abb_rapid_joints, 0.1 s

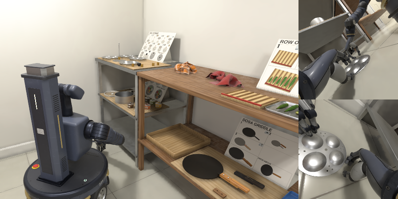R joints 53 2 -94 64 26 -53 65, 532 92 16, -6 -3 -100, 94 34 -7, 23, tips 15 27 125, 24 66 125, 6 65 125, -10 40 66, -21 39 60. L joints 27 38 -50 39 -24 76 52, 490 261 31, 24 -67 -70, -24 66 -71, 33, tips 15 -22 124, 24 -70 126, 6 -70 126, -10 -40 66, -22 -39 60. Torso joints 29. Base. Camera -976 -900 1168, 90 30 -33, 33 -95 2
T_ROB_R: MoveAbsJ [53.0,1.9,-94.0,64.3,25.6,-52.7,65.1], vmax, fine, tool0;
T_ROB_R: g_MoveTo 23.2;
T_ROB_R: Set_thumb [15.1,27.5,124.5];
T_ROB_R: Set_index [23.7,66.0,125.2];
T_ROB_R: Set_middle [6.2,65.3,125.1];
T_ROB_R: Set_ring [-10.0,40.1,65.8];
T_ROB_R: Set_little [-21.4,38.8,59.6];
T_ROB_L: MoveAbsJ [26.8,38.0,-49.9,38.7,-24.1,76.2,51.7], vmax, fine, tool0;
T_ROB_L: g_MoveTo 33.3;
T_ROB_L: Set_thumb [14.9,-21.9,124.1];
T_ROB_L: Set_index [23.5,-70.0,125.9];
T_ROB_L: Set_middle [6.1,-70.3,125.8];
T_ROB_L: Set_ring [-9.7,-39.9,66.4];
T_ROB_L: Set_little [-21.6,-39.2,60.0];
Set_torso [28.7];
Set_base [0.0,0.0,0.0];

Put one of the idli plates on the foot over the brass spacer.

T_ROB_R: MoveAbsJ [53.0,1.7,-94.1,64.0,25.9,-52.5,64.8], vmax, fine, tool0;
T_ROB_R: g_MoveTo 25.1;
T_ROB_R: Set_thumb [14.9,27.3,124.5];
T_ROB_R: Set_index [24.7,69.5,125.9];
T_ROB_R: Set_middle [6.4,65.4,125.7];
T_ROB_R: Set_ring [-10.0,40.2,66.3];
T_ROB_R: Set_little [-21.4,38.8,59.8];
T_ROB_L: MoveAbsJ [26.7,38.0,-49.9,39.5,-24.2,75.4,51.9], vmax, fine, tool0;
T_ROB_L: g_MoveTo 30.7;
T_ROB_L: Set_thumb [14.9,-24.9,125.1];
T_ROB_L: Set_index [23.5,-70.7,125.9];
T_ROB_L: Set_middle [6.1,-70.7,125.8];
T_ROB_L: Set_ring [-9.7,-39.9,66.6];
T_ROB_L: Set_little [-20.9,-39.2,59.8];
